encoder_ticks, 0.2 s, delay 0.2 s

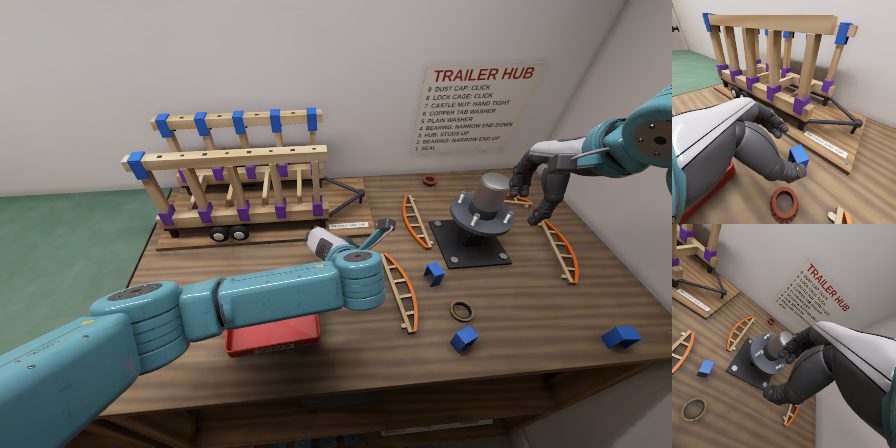R joints 53 47 -28 117 47 -99 38, 502 -282 240, 0 0 -100, 100 0 0, 50, tips 15 14 124, 21 79 126, 4 79 125. L joints 55 7 -80 88 -6 -99 152, 549 17 76, 65 -28 -71, -41 -91 -1, 57, tips 15 -11 125, 21 -83 125, 4 -83 125. Torso joints 362. Base. Head 3 46. Camera 131 4 560, 70 4 -72, 5 -100 0
2651,2580,1735,3379,2580,916,2485,50,15,14,124,21,79,126,4,79,125,2670,2125,1143,3052,1982,917,3778,57,15,-11,125,21,-83,125,4,-83,125,362,0,0,2048,2081,2569

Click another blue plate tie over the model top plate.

2651,2581,1735,3380,2581,916,2485,50,15,14,124,21,79,126,5,79,125,2657,2116,1131,3021,1973,940,3796,58,15,-11,125,21,-83,125,4,-83,125,362,0,0,2048,2081,2569
